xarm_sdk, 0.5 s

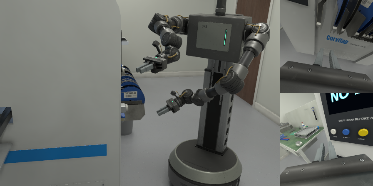R 835 -67 1088, 96 -20 -19, -21 -98 0, 13. L 454 -174 714, 62 -62 -48, -71 -71 0, 20. Camera 1847 615 1416, -78 -53 -34, -57 82 3
right.set_servo_cartesian([835.3, -67.1, 1088.3, -179.0, -79.2, -12.9])
right.set_gripper_position(102)
left.set_servo_cartesian([454.4, -174.1, 714.1, 179.6, -61.1, -44.6])
left.set_gripper_position(153)

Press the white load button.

right.set_servo_cartesian([814.8, -58.0, 1088.8, -179.5, -79.1, -12.7])
right.set_gripper_position(232)
left.set_servo_cartesian([454.6, -174.4, 714.0, 179.6, -61.1, -44.7])
